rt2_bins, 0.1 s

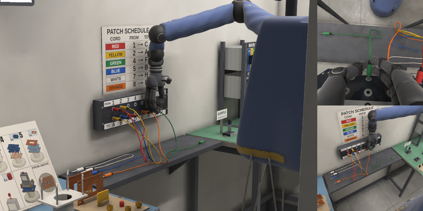R 801 -216 1030, -1 0 -100, 0 100 0, 5, tips 0 -16 176, 15 10 178, -15 13 178. Base. Camera -635 1636 1481, 60 -78 -18, -79 -61 0

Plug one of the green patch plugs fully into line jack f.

0 130 128 128 128 128 128 255 128 128 128 128 128 128 128 128 128 128 128 128
